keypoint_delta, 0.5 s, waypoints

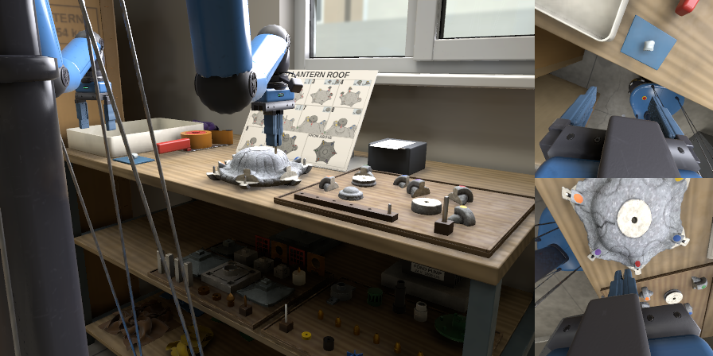R 13 184 1046, 0 100 0, 73 0 69, 5. L -491 175 1285, 0 100 0, 90 0 -44, 94. Base. Camera 296, 0 25 97, 100 1 0

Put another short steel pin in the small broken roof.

R385504661503500504496500497 L500500500 B500500500
